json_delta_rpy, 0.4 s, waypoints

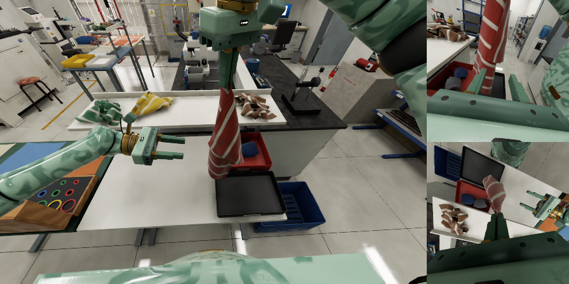R 427 -49 542, 4 5 -100, -57 82 2, 2. L 397 83 349, 0 -98 -20, -100 0 0, 50. Base. Head -3 48. Camera 112 -4 688, 67 -3 -74, -5 -100 0

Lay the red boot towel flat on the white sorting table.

{"right": {"position": {"x": 0.1, "y": -0.5, "z": -0.1}, "rotation": {"roll": -0.1, "pitch": -0.4, "yaw": 7.6}, "grip": 0.00}, "left": {"position": {"x": 1.1, "y": -7.7, "z": -1.1}, "rotation": {"roll": -0.8, "pitch": 0.1, "yaw": -2.0}, "grip": 0.42}, "base": {"forward": 0.0, "left": -0.2, "turn_left": 0.0}, "head": {"pan": -0.1, "tilt": 0.1}}
